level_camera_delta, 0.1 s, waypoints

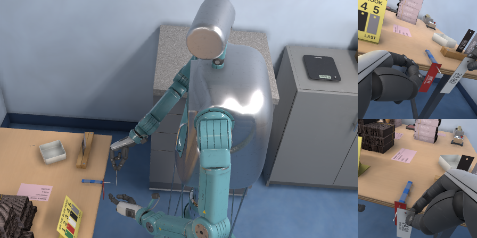R -150 1403 1214, -8 84 -54, -99 0 15, 0, tips 15 40 124, 17 51 125, 7 44 63. L -103 1457 1104, -10 47 87, 99 0 11, 0, tips 33 -78 95, 29 -109 122, 5 -40 64. Base. Camera 2210, 5 68 73, 100 -7 0

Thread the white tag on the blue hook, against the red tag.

R501522487499500500500t501509497i501491496m500500500 L500500499501500501500t501500501i500500500m500501501 B500500500
